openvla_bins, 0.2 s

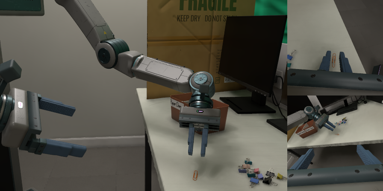R -136 65 540, 79 27 56, 35 55 -76, 110. L 141 147 747, -18 84 -50, -97 -7 23, 21. Camera 405, 0 -97 -26

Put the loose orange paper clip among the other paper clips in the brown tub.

128 141 132 128 128 128 255 128 141 132 128 128 128 49
